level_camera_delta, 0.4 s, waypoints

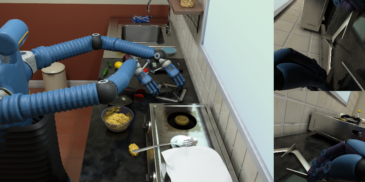R 138 961 1531, 57 81 -9, 25 -28 -93, 0, tips 14 36 144, 24 45 141, 5 49 143, -11 51 138. L 287 965 1600, 54 83 -10, -27 29 92, 0, tips 15 -35 144, 23 -48 142, 6 -49 142, -10 -42 138. Camera 989, 1 53 85, 100 -2 0

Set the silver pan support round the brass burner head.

R501445482500500501500t506530493i496490495m500490494r501493496 L500441483500500500500t502471495i496518491m499510495r500499500
